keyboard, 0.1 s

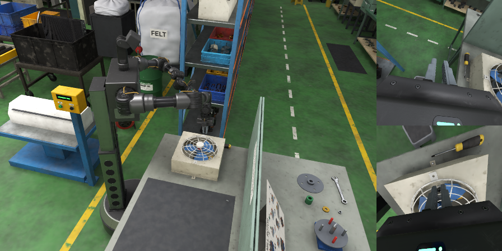R 169 1197 1543, 5 100 2, 96 -5 -28, 10. L 141 1114 1839, 81 57 -8, -9 0 -100, 16. Base. Camera 1363, 2 60 80, 100 -4 0

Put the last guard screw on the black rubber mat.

R> d4 s23 i1 e2 l2 x2
